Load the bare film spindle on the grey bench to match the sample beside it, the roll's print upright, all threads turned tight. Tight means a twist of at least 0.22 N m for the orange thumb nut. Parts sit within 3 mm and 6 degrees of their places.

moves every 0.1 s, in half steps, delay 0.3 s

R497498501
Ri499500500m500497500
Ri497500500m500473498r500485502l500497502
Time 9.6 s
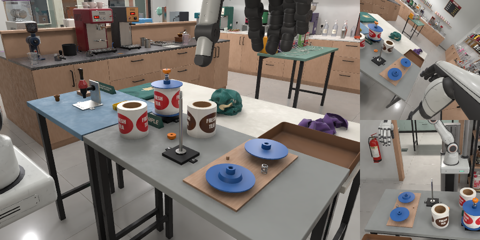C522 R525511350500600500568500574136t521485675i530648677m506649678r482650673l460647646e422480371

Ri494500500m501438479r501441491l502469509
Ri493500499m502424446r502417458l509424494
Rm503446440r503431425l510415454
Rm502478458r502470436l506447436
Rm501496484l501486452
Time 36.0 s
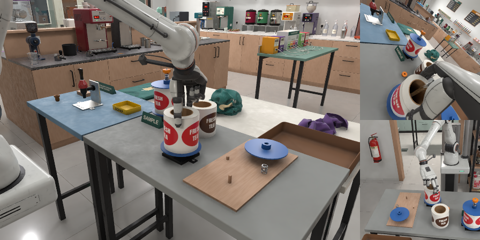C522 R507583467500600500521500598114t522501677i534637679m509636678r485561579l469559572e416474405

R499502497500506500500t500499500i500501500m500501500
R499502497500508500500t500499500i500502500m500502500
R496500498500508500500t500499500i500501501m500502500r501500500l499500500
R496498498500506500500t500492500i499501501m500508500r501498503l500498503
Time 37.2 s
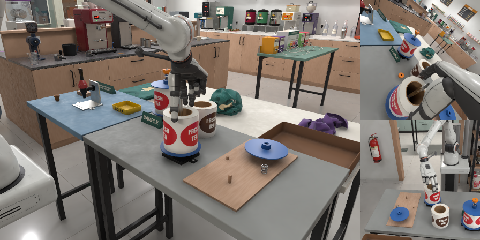C522 R507574467500600500531500595136t522486676i533650676m509648678r486557591l469557581e410472404

R498454499r500500501l501499501
R498478499l501499501
R500492500l501499501
hold
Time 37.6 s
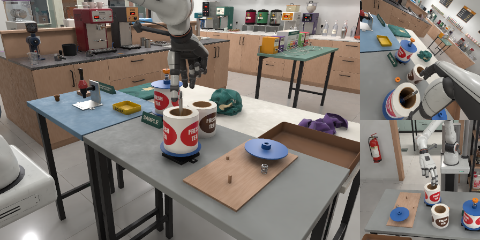C522 R507559467500600500531500595136t521485676i533648677m509648678r486557593l469556583e406470402

hold
hold
Ri498500500m499491500
Rt500499500i495501500m498463492
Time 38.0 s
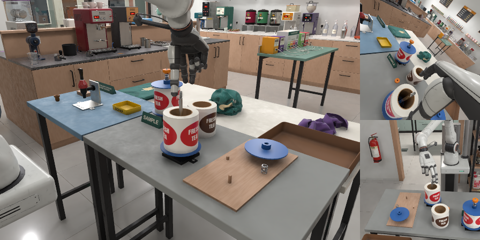C522 R507557467500600500531500595136t521485676i533648677m509648678r486557594l470555584e406471403

Ri491501499m498429465
Ri491501499m501429436
Ri494501499m502459445
Rm502488471
Rm500497490
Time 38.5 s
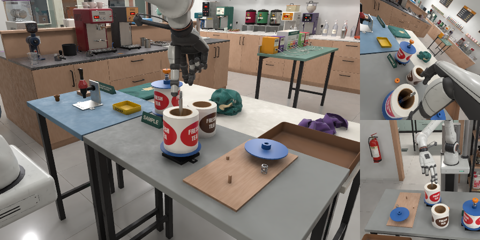C522 R507557467500600500531500595111t521485675i526647677m506587655r486557594l470555584e406471403

Rm500499493
Rt500506501i499492502
R512508496502504501500t500512501i499486502
R530518495504512502500t500515501i500484501
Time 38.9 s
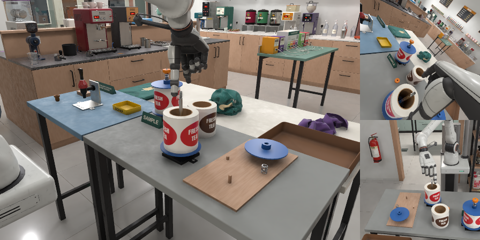C522 R507557467500600500531500595099t521485675i522648676m509562610r486557594l470555584e406471403

R554532494505520504500t500512500i500489500
R572542493505526504500t500512500i500490500
R584550491507530505500t500512500i500488500
R588550490507532505500t500513500i500489500
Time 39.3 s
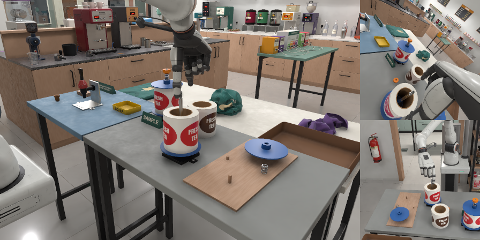C522 R512560467499600501536499593076t522499677i521632678m509562606r486557594l470555584e411472404

R593552490507532505500t500511500i500489500
R593550490507534503500t500510500i500488500
R591550489507534503500t500510500i500488500
R588548490507532503500t500509500i500489500
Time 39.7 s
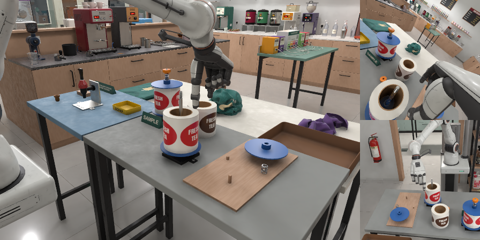C522 R530571465494600506556498583054t522514677i521618678m509562606r486557594l470555584e426480406

R590548491507532503500t500509500i500494500
R590548491507534503500t500501500i500496500
R593548490506534502500t500513498i501484497m500500497r500501497l500501498
R590548491506532500500t500502500i500498500m500501500r500501500l500500501
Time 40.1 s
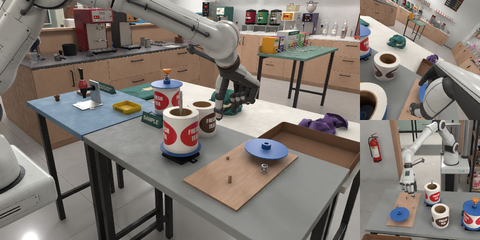C522 R550582464490599513575498566035t522526677i522604678m509561606r486557594l470555584e441491408

R585548492506532500500t501510498i501491498m500500499r500500499l501500500
R579548491506532502500t500497501i499507501m500500502r500500501l501500501
R558540495504524500500
R536534497504518500500r500500501
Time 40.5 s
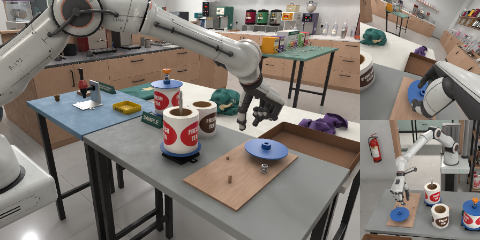C522 R571593462490597520589500546023t522534676i522596678m509562604r486557593l469555584e454506410

R515516500
hold
hold
hold
